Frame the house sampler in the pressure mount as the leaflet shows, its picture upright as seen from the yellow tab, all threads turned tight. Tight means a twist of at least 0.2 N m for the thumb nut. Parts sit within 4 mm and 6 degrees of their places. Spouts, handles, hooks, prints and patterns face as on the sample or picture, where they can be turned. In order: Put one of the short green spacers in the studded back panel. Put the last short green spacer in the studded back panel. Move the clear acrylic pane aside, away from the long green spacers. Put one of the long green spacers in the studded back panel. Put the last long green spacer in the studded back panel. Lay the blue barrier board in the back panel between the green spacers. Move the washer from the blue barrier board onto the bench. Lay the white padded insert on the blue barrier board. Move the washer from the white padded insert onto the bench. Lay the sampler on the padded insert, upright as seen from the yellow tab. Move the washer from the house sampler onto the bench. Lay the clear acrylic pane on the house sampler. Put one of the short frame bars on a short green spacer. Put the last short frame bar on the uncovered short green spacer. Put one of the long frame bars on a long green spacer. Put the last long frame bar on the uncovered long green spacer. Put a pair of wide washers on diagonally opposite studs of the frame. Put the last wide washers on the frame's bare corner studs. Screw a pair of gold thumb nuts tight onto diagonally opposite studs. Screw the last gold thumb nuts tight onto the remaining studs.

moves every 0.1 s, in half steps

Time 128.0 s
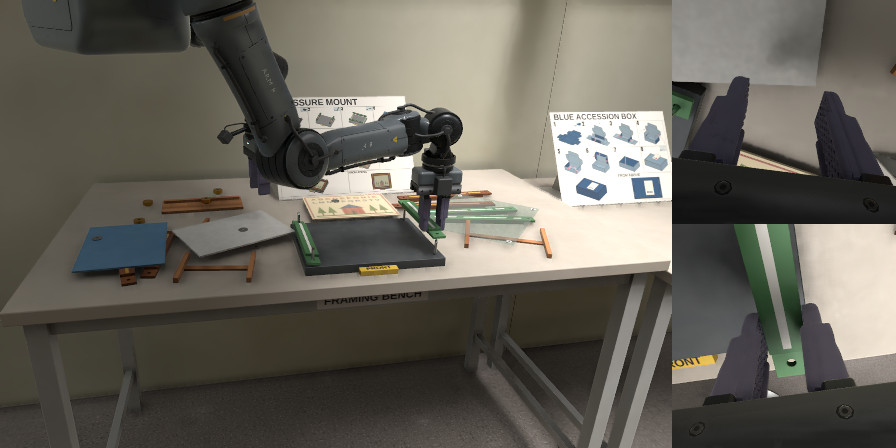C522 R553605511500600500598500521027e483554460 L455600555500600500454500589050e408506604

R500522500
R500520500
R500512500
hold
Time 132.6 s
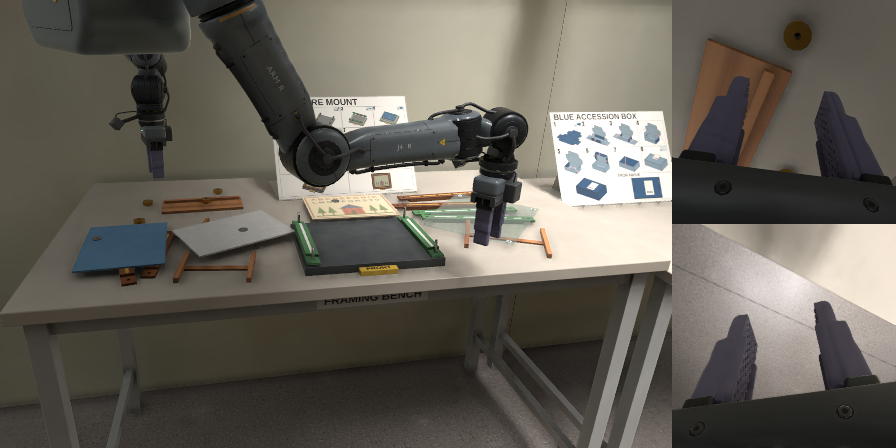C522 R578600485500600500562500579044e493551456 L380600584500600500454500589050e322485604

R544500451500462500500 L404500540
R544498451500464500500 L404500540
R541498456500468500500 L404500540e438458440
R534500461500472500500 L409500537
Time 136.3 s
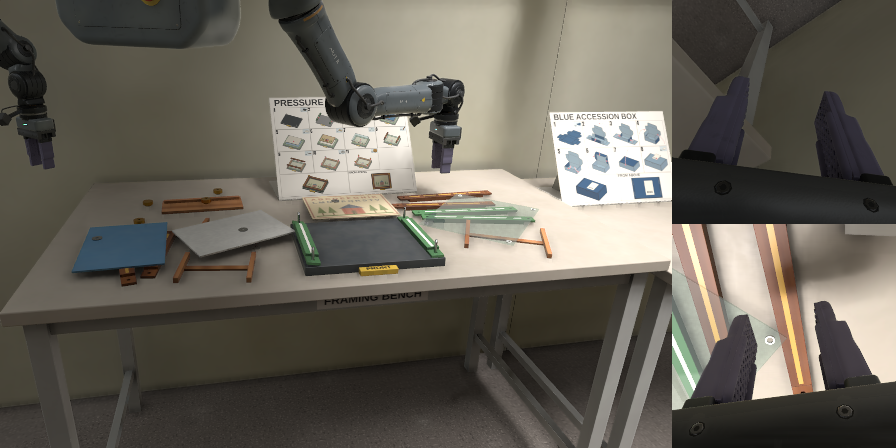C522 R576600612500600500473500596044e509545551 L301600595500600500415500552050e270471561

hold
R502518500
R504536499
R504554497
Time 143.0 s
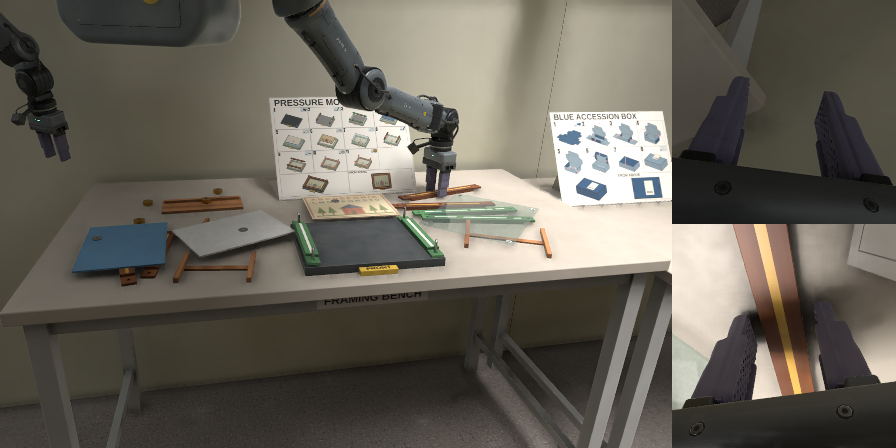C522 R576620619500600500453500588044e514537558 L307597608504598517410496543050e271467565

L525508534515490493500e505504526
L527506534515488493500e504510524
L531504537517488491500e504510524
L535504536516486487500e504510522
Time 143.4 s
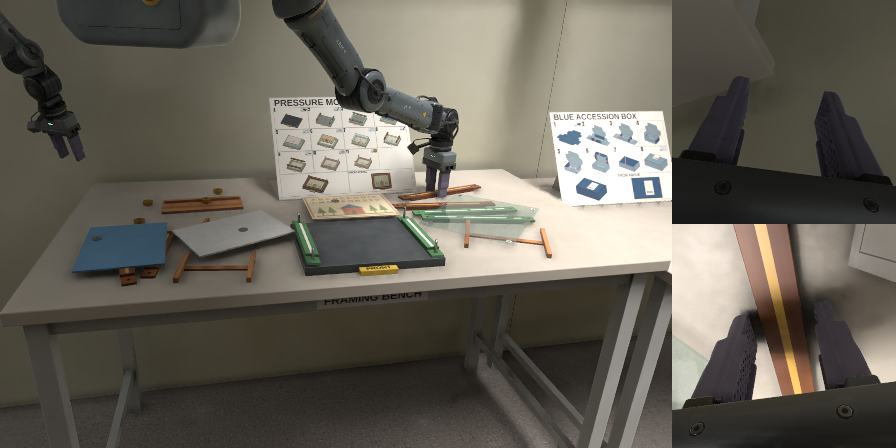C522 R576620619500600500453500588044e514538558 L313599616508595529406498534050e271469570

L535504534516484487500e504510524
L534504532518482487500e504514524
L536504530518482485500e504516522
L536500530517480483500e506522519
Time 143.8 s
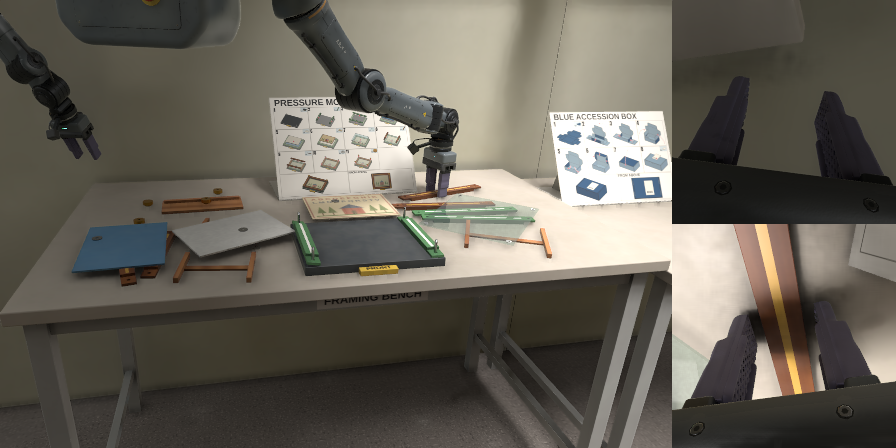C522 R576620619500600500453500588044e514538558 L321599623514589543402505521050e272472576

L536500528517476481500e503524516
L533498524516474479500e503528514
R500500500 L528496521516472477500e503528514
L522494518516468477500
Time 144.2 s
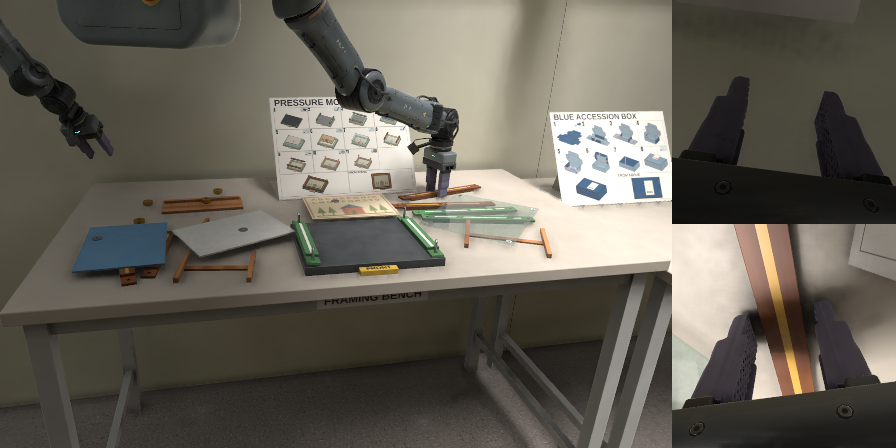C522 R576620619500600500453500588044e514538558 L328599629517581557402520501050e273478579

L514494512516466477500
L508490511516464477500
L497490505514462475500
L486490501514460475500e502536489
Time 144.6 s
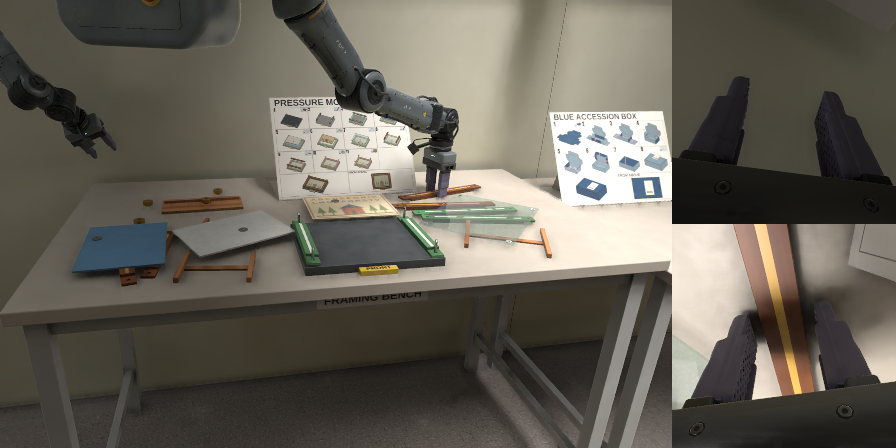C522 R576620619500600500453500588044e514539558 L329597631513571570411539477050e274486579

L475488495514456477500e500538480
L461488489516450477500e499542474
L452486484516450479500e499540470
L448484485517446481500e499544462
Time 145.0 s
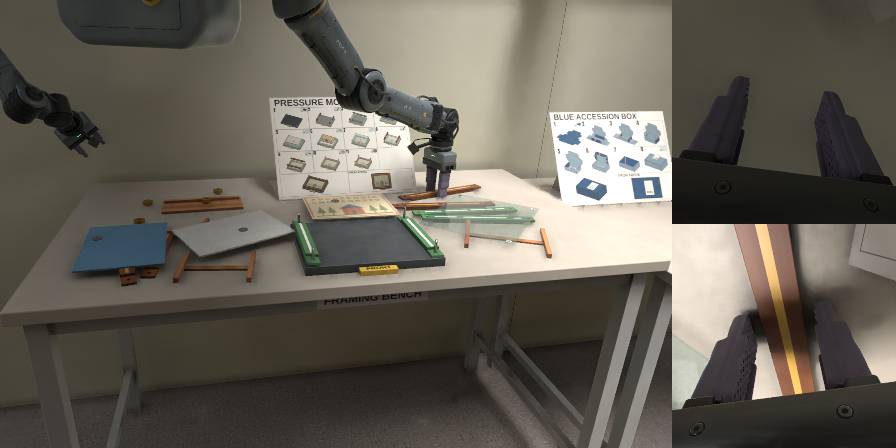C522 R576620619500600500453500588044e514538558 L320593628496561579432557453050e274493574

L452484493516442485500e504560444
L467488510513446492500e510574433
L486492525506456499500e518580434
L501490540498464502500e529584438
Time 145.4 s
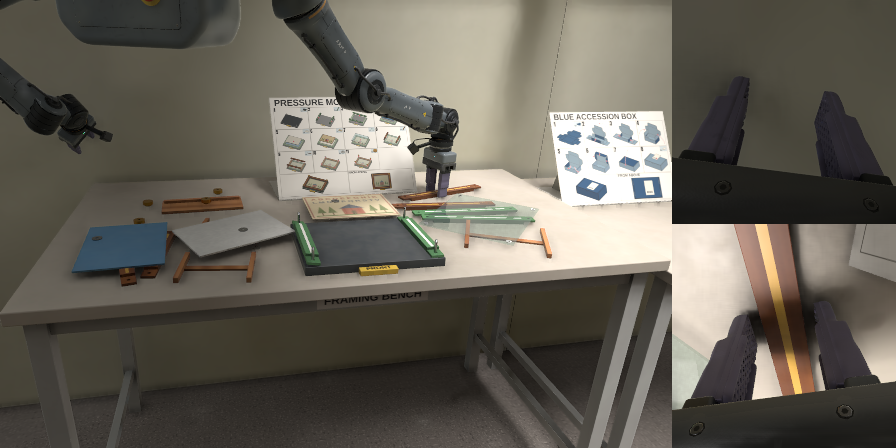C522 R576620619500600500453500588044e514538558 L314591630472556578455564438050e276508561

L506488546492472503500e536584443
L503486552488476502500e542580452
L496480566486480501500e546572463
L485476574484484499500e548562471
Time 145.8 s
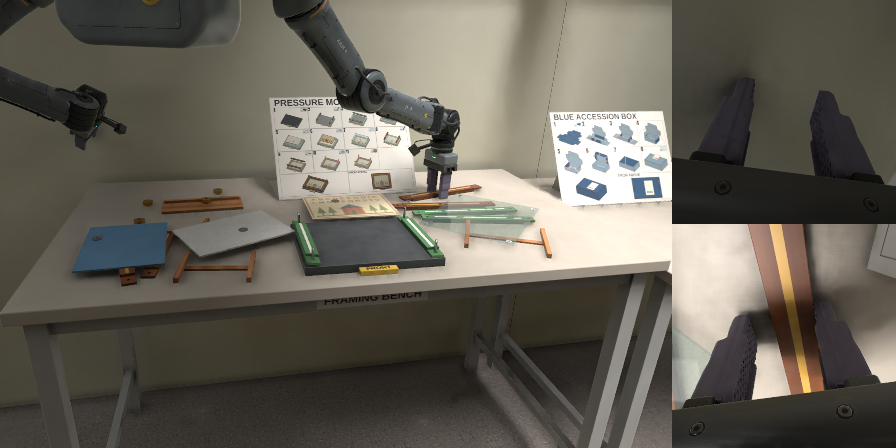C522 R577621616501600499453501588044e514538558 L315589631455565561471554421042e286526547

L470472579483486497500e548556475
L492492524506502501500e491490506 B500500500
L492496524519506505503
hold
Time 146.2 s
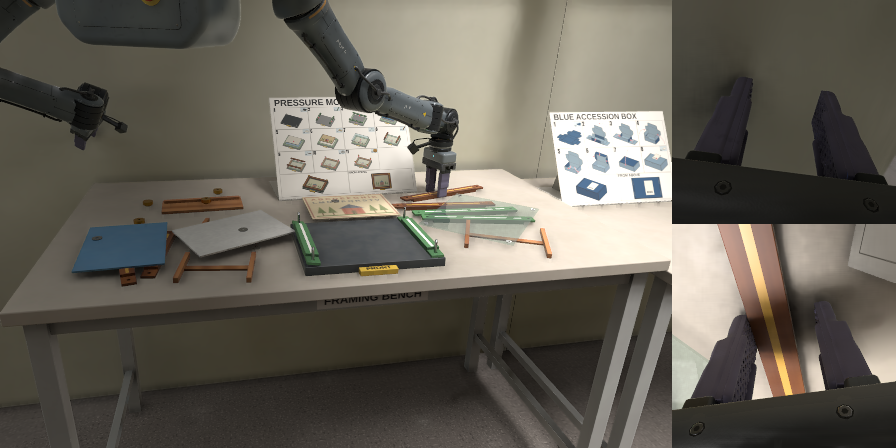C522 R576620618500600500453500588044e514538558 L315590631454565561471554421047e289529545

hold
L495490529502502500500
L494498523502500500510
R495496507 L492506522
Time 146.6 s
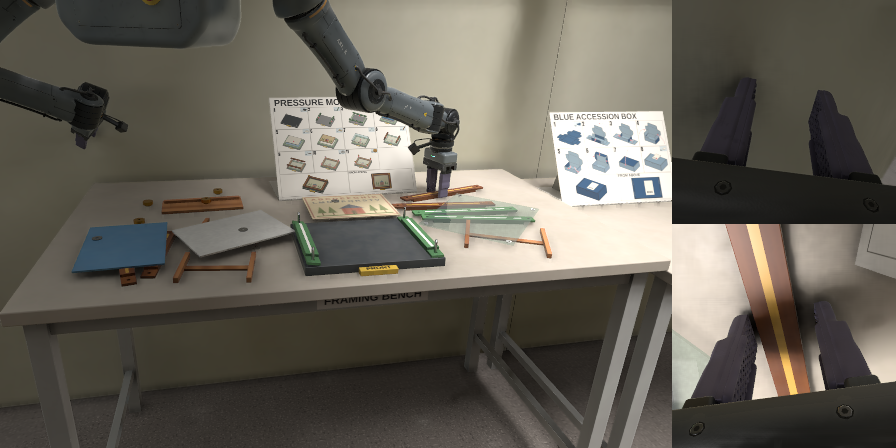C522 R576620618500600500453500588044e514538558 L315589631455565561472555421041e288529545

R497490507 L505520517496506501540
R495488507 L533540504486516499540
R498484511 L571546497475528496537
R513472514 L603538487466536494500e499500514
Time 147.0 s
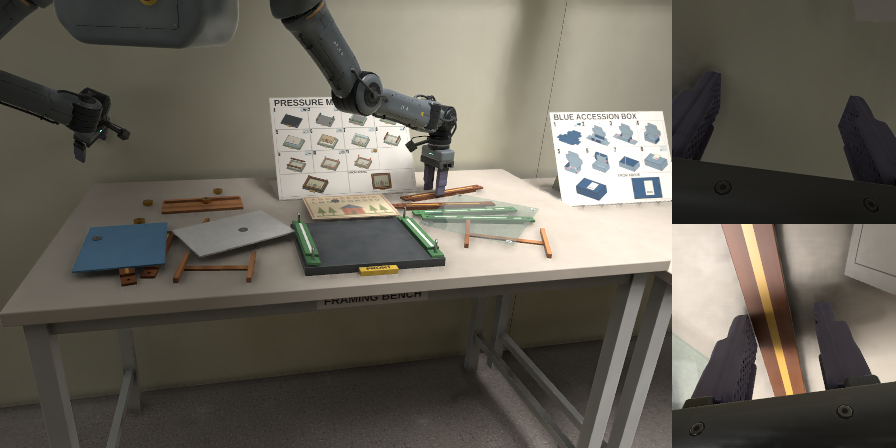C522 R575617619500600500453500588044e513539557 L323596628462571559463547420094e289530543

R511470506 L613522471462538495500e495500519
R500474498 L601508453462538495500e501500514
R495474495 L598504445462538495500
R500468500 L602504447464538494500
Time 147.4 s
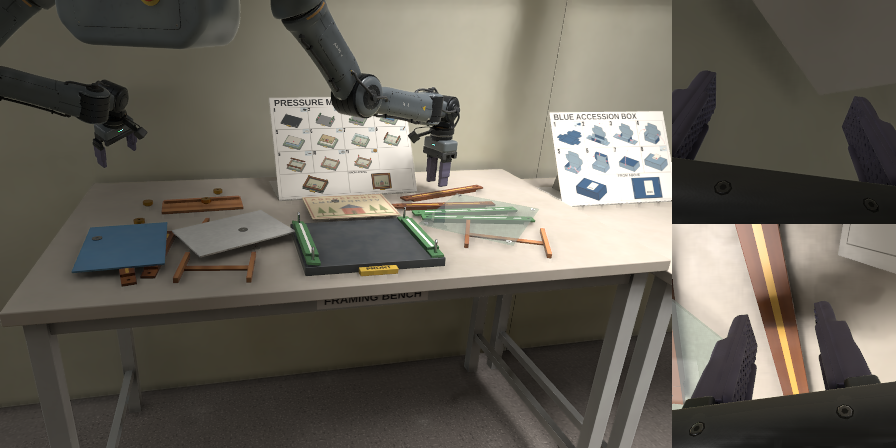C522 R576611619500600500453500588044e512541556 L345598619480587546443527423094e290531546

R503466504 L604502448466536494500
R500470500 L602502447466536494500
R498474500 L598502447466536494500
R500476500 L598502445466536494500
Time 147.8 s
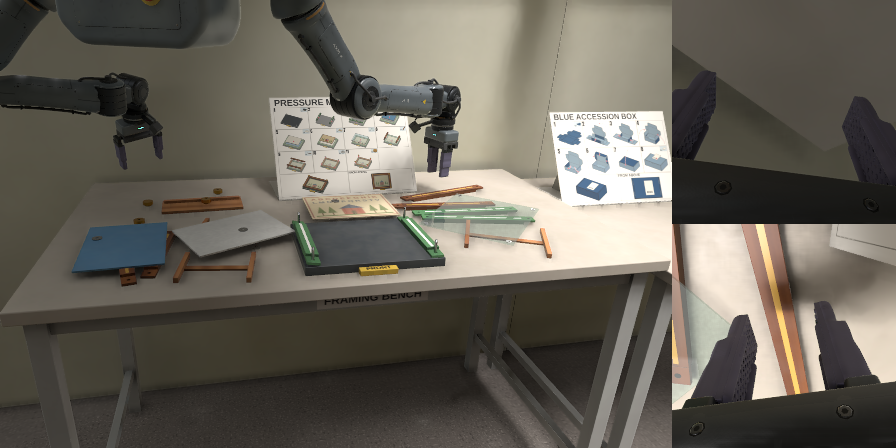C522 R576604619500600500453500588044e511542555 L367599607493597525424512436094e299540543

R500476500500500500540 L596500448469534496500
R500480500500500500540 L590500449469534496500
R498488500500500500540 L577500455473530495500
R500492500500500500540 L561502464479522496500
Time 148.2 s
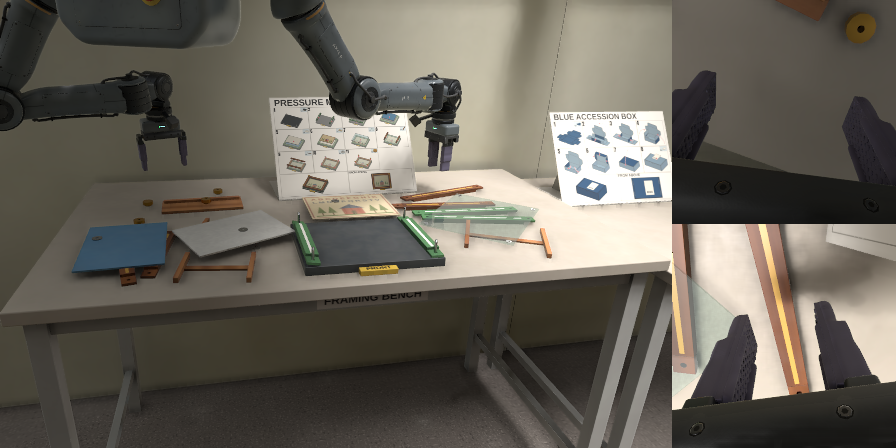C522 R576600619501600501453500588050e511542555 L385599597500600505411502454094e313550542

R498496500500500502540 L535502479487512498500
R498498502500500502536 L513500492494504499500
hold
hold
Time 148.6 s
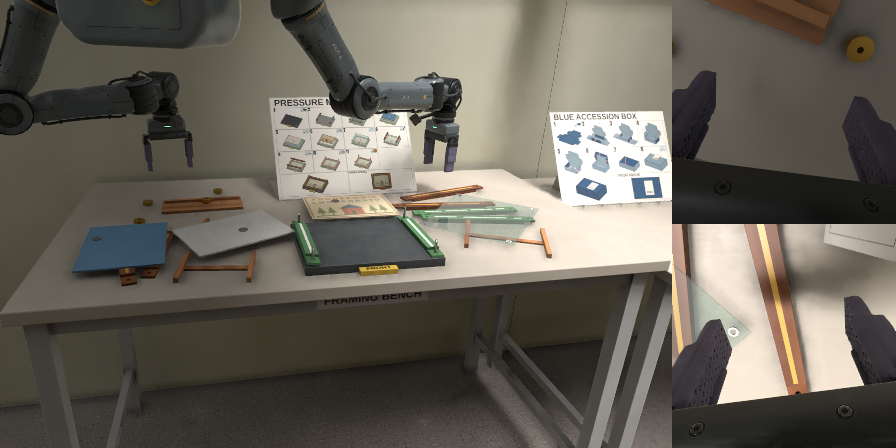C522 R576600619500600501453499588084e511542556 L388599595501600500410501457094e318552542

L500500500
hold
hold
hold
B500500498
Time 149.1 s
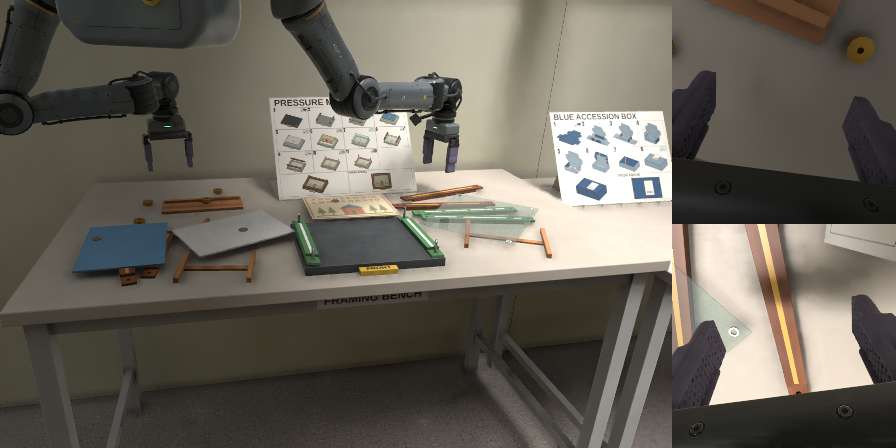C522 R576600619500600501453499588094e511542555 L388599595501600500410501457094e318552542

B500500493
B500500484
B500500475
B500500466
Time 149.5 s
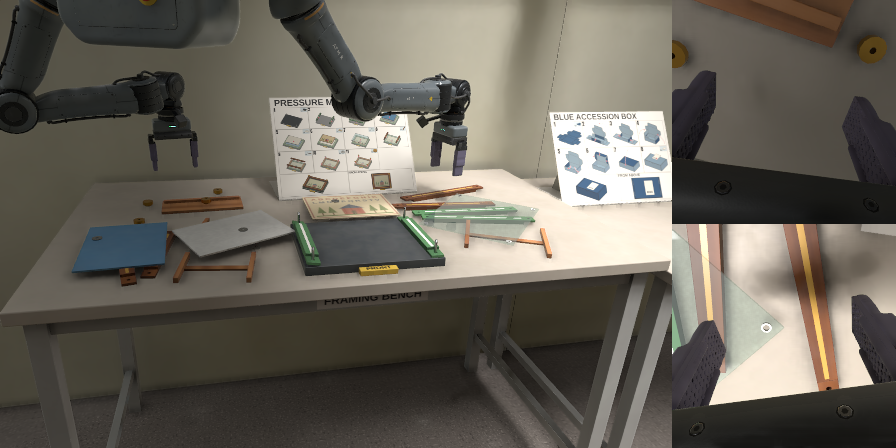C522 R581600609500600501458499591094e512542551 L392599596501600500407501462094e319552547

B500500458
B500500451
B500500444
B501500438
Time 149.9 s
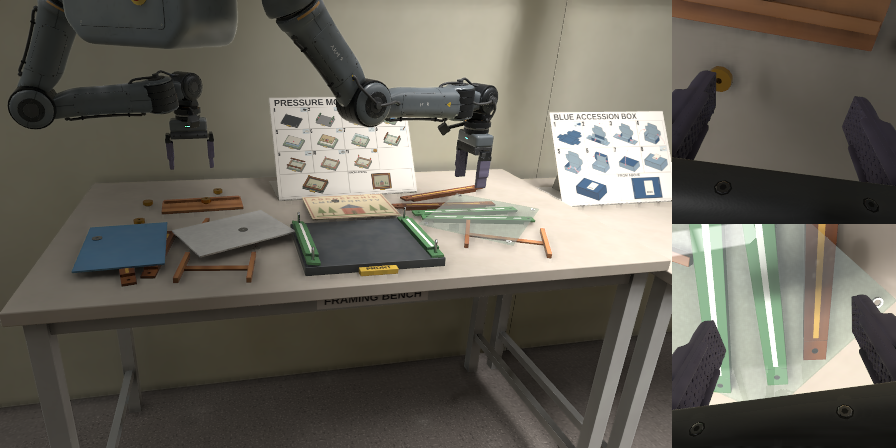C522 R592600581500600501473499596094e515542535 L404599598501600500403501478094e323552560

B501500433
B500500428
B500501424
B500501423
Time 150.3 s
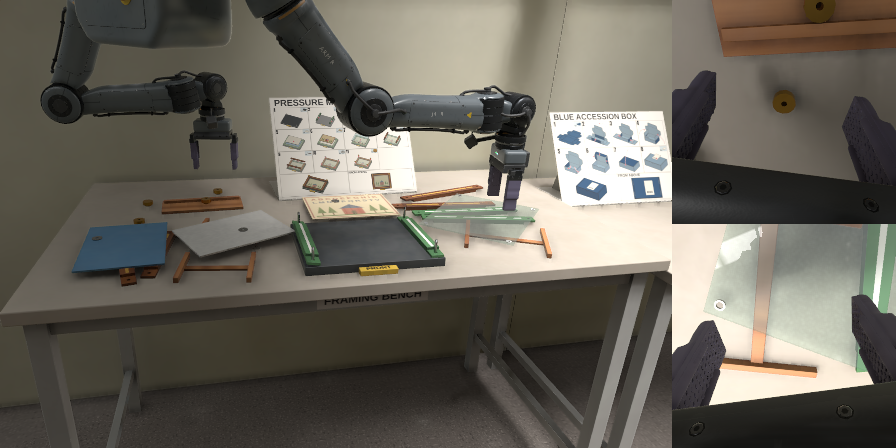C522 R600600538500600501496499600094e515542512 L421599598501600500400501500094e333552579

B500500421
B501500421
B501500422
B500500423
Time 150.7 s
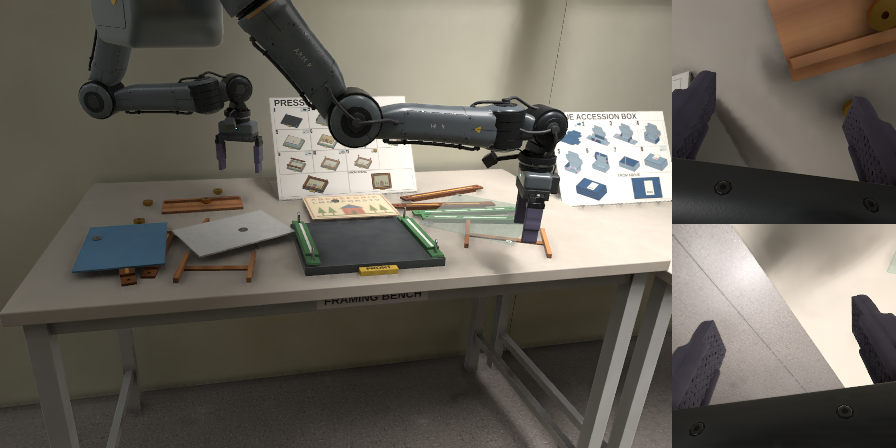C522 R598600497500600501517499598094e508542487 L436599594501600500402501522094e348552597

B500500426
B500500430
B500500434
B501500439
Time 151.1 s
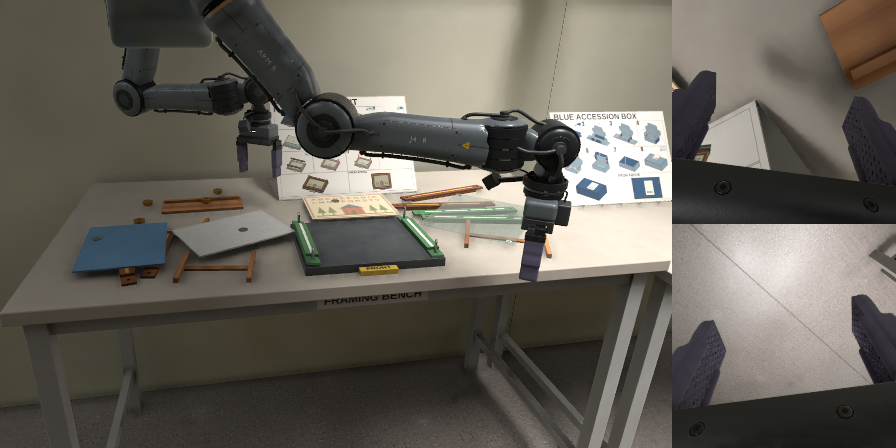C522 R586600452500600501541499591094e497542467 L452599586501600500411501545094e365552609

B501500446
B500500453
B500500461
B500500469
